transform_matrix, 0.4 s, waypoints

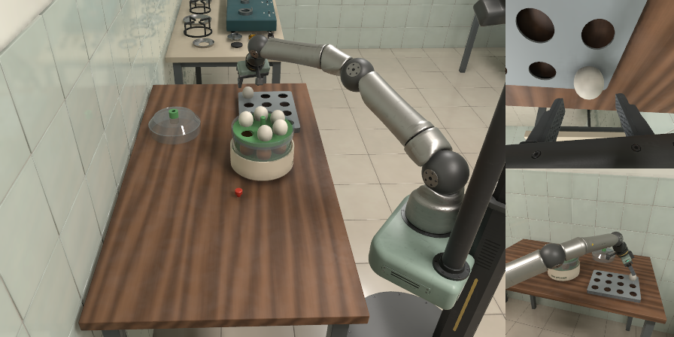R 835 -175 84, 43 -31 -85, 58 82 0, 63. Base. Camera -155 1086 872, 49 -64 -60, -79 -61 0
matrix: -0.691 0.579 0.433 0.835 0.491 0.816 -0.306 -0.175 -0.530 0.001 -0.848 0.084; gripper: 0.063
base: 0.000 0.000 0.000

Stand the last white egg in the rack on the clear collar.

matrix: -0.691 0.579 0.433 0.846 0.491 0.816 -0.306 -0.182 -0.530 0.001 -0.848 0.040
